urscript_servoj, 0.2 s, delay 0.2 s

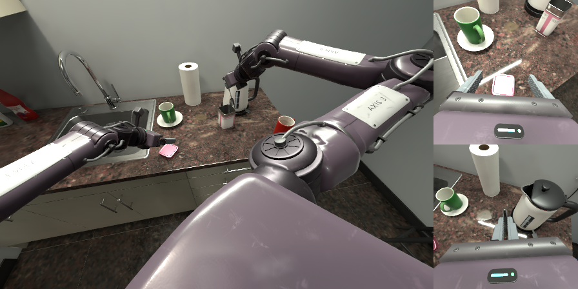R joints 65 122 -63 115 -47 -9 109, 413 -628 244, 63 -37 -68, -41 -91 11, 7. L joints 97 -10 -113 63 -24 15 -81, 536 -288 116, 13 -69 -71, -98 -18 0, 102. Torso joints 784. Camera 99 -68 580, 36 -53 -77, -83 -56 0
servoj([1.1280, 2.1256, -1.1021, 2.0001, -0.8202, -0.1574, 1.9089]) # right
rq_move(238) # right
servoj([1.6850, -0.1703, -1.9765, 1.1044, -0.4155, 0.2636, -1.4213]) # left
rq_move(19) # left
set_torso([0.784])

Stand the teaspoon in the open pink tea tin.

servoj([1.1478, 2.1007, -1.1640, 1.9999, -0.7622, -0.2054, 2.0376]) # right
rq_move(255) # right
